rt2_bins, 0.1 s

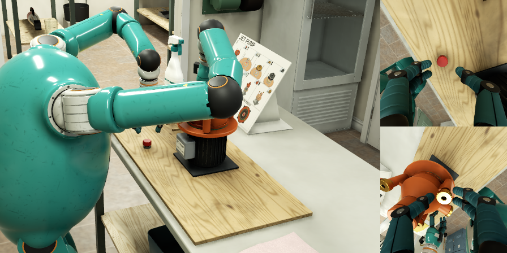R 421 -113 237, 9 17 -98, -78 -60 -17, 35, tips 0 -27 146, 12 25 146, -12 25 146. L 324 115 84, 0 1 -100, 90 -43 -1, 46, tips 0 32 145, 12 -31 147, -12 -31 147. Base. Camera -228 -1359 813, 39 82 -42, 91 -42 4

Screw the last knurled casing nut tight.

0 128 128 128 126 125 147 184 128 128 128 128 128 128 128 128 128 128 128 128 128 128 128 161 128 128 128 128 128 128 128 128 128 128 128 128
